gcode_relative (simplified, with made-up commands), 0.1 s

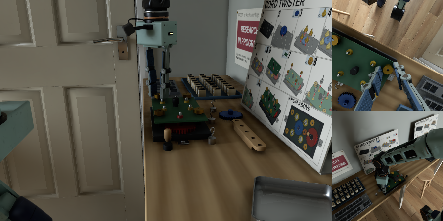R 438 190 69, 0 1 -100, -68 73 1, 31. Base. Camera 401 -610 261, 7 95 -30, 100 -8 -2

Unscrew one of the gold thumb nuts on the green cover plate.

G91 G1 X0.0 Y0.0 Z0.0 A0.0 B0.0 C0.0 S14.3
